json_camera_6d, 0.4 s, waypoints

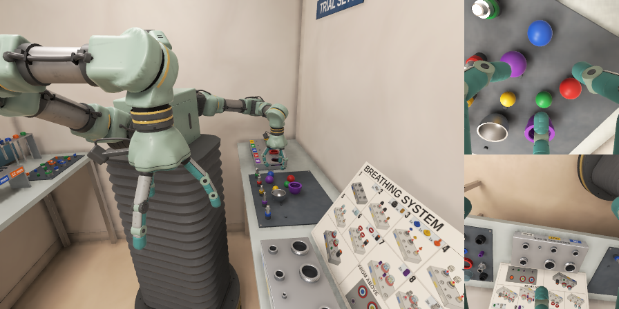R -111 95 425, 5 92 39, 31 -39 87, 142, tips 0 -82 147, 71 41 147, -71 41 147. L 210 44 1134, 6 92 39, 53 -36 77, 70, tips 0 43 146, 37 -21 146, -37 -22 146. Base. Camera 583, -5 -92 -39
{"right": {"position": [-0.111, 0.095, 0.425], "rotation": [-0.949, -0.077, 0.306, 0.312, -0.387, 0.868], "gripper": 0.142, "thumb": [0.000, -0.082, 0.147], "index": [0.071, 0.041, 0.147], "middle": [-0.071, 0.041, 0.147]}, "left": {"position": [0.210, 0.044, 1.134], "rotation": [-0.846, -0.164, 0.507, 0.529, -0.362, 0.767], "gripper": 0.070, "thumb": [0.000, 0.043, 0.146], "index": [0.037, -0.021, 0.146], "middle": [-0.037, -0.022, 0.146]}, "base": [0.000, 0.000, 0.000]}

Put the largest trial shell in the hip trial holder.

{"right": {"position": [-0.111, 0.095, 0.424], "rotation": [-0.949, -0.078, 0.306, 0.311, -0.387, 0.868], "gripper": 0.142, "thumb": [0.000, -0.082, 0.147], "index": [0.071, 0.041, 0.147], "middle": [-0.071, 0.041, 0.147]}, "left": {"position": [0.191, 0.109, 0.980], "rotation": [-0.835, -0.169, 0.523, 0.547, -0.355, 0.758], "gripper": 0.070, "thumb": [0.000, 0.043, 0.146], "index": [0.037, -0.021, 0.146], "middle": [-0.037, -0.022, 0.146]}, "base": [0.000, 0.000, 0.000]}
